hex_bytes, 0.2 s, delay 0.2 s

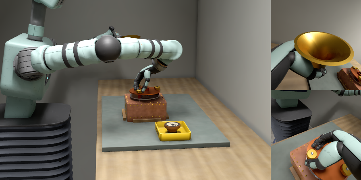R 16 380 1504, -34 89 -30, -51 10 85, 35, tips 13 17 105, 20 62 105, 6 66 105. L -23 285 1970, 9 31 -95, -100 0 -9, 27, tips 13 -19 104, 20 -58 105, 5 -60 105. Base. Camera 1363, 0 25 97, 100 1 0

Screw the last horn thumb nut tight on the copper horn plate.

8018107F897E7B151083E8008008008008008007F67F38047FB7FE7FA800800800D8E800800800800800800800800800800800800
